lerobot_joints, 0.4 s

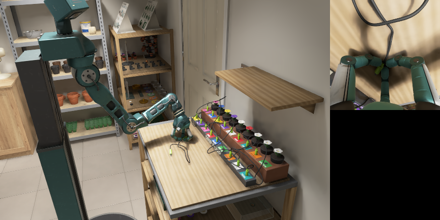R joints -12 23 90 -37 -96 -119, 526 31 9, 0 1 -100, -52 85 0, 13, tips 0 -17 136, 10 6 136, -14 8 136. Torso joints 688. Base. Camera 115 -1185 808, 23 87 -43, 96 -28 -5
{"j1.pos": -12.4, "j2.pos": 22.6, "j3.pos": 90.2, "j4.pos": -37.3, "j5.pos": -95.7, "j6.pos": -118.7, "grip.pos": 9, "thumb_x.pos": 0.0, "thumb_y.pos": -17.5, "thumb_z.pos": 135.7, "index_x.pos": 9.9, "index_y.pos": 5.7, "index_z.pos": 135.8, "middle_x.pos": -13.7, "middle_y.pos": 7.9, "middle_z.pos": 135.9, "t1.pos": 688.0, "forward.pos": 0.0, "left.pos": 0.0, "turn_left.pos": 0.0}

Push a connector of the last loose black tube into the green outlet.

{"j1.pos": -12.3, "j2.pos": 22.7, "j3.pos": 89.5, "j4.pos": -37.3, "j5.pos": -95.3, "j6.pos": -118.6, "grip.pos": 7, "thumb_x.pos": 0.0, "thumb_y.pos": -18.0, "thumb_z.pos": 136.0, "index_x.pos": 4.9, "index_y.pos": 3.1, "index_z.pos": 136.9, "middle_x.pos": -14.7, "middle_y.pos": 7.9, "middle_z.pos": 136.5, "t1.pos": 687.8, "forward.pos": 0.0, "left.pos": 0.0, "turn_left.pos": 0.0}
